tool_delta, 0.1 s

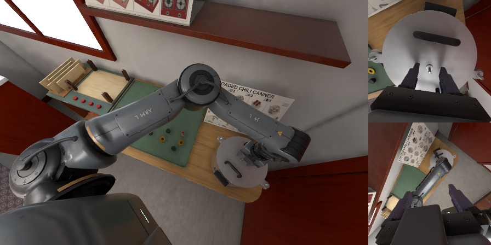R 220 44 126, 5 98 19, 41 16 -90, 94. L 290 605 114, 0 100 0, 62 0 -78, 50. Base. Head 47 63. Camera 789, 0 89 45, 100 0 0

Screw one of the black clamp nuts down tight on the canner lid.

R500500500 L500500472500500500500 B500500500
